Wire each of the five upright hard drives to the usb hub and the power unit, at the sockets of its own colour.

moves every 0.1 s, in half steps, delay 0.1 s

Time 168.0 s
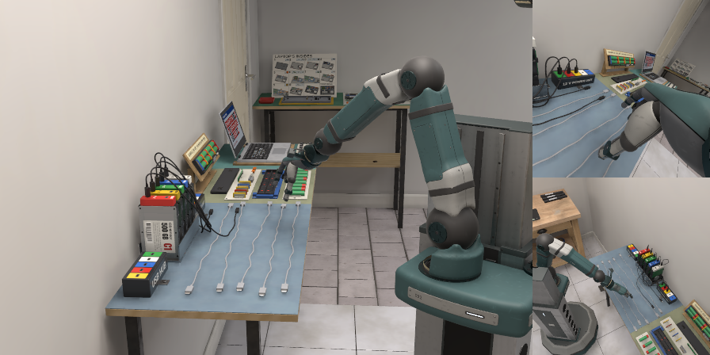C516 R506636684460592503472484595058t515497624i516596625m507544575e585545599

R499500498 B503500547
B504500557
R499500498 B505500564
B506500570
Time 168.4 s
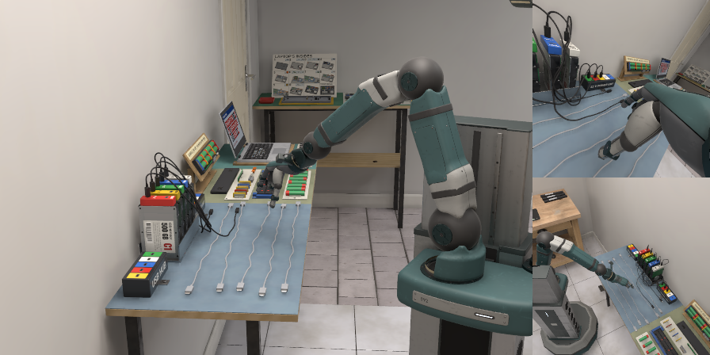C516 R493636668460592498459484590058t515497624i516596625m507544575e583545594

B506500574
B506500576
B506500574
B505500571
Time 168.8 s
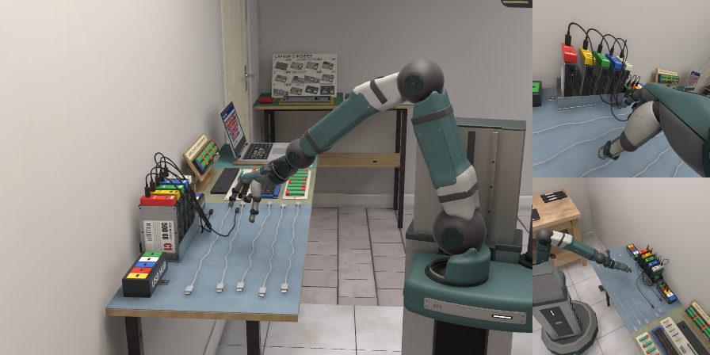C516 R478636637461592489440484579058t515497624i516596625m507544575e582545586

B505500565
B504500557
B504500547
B503500536
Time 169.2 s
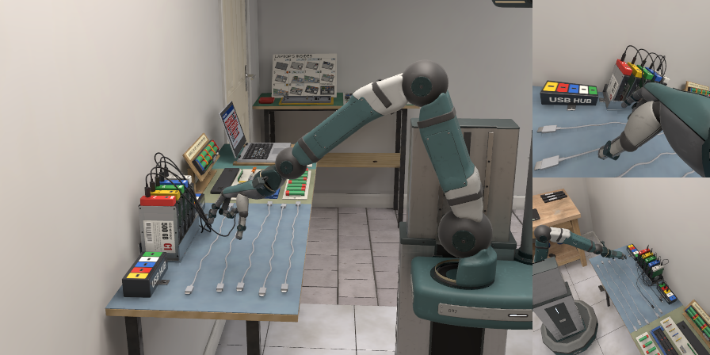C516 R470636608464592482426484565058t515497624i516596625m507544575e582545578

R500500500 B502500523
R499500503
B496500501
B488500499
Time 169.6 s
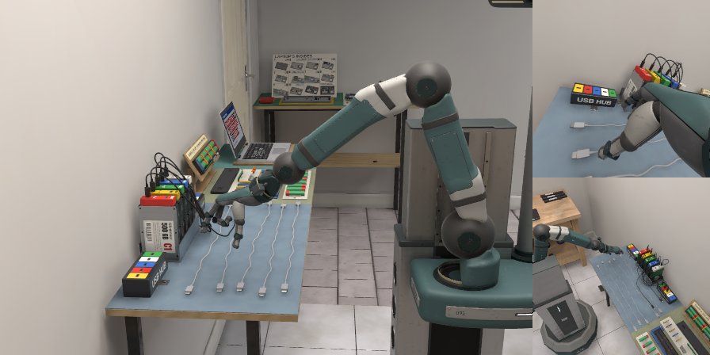C516 R468636597466592479421484560058t515497624i516596625m507544575e582545575

B477500499
B468500499
B459500499
B452500499
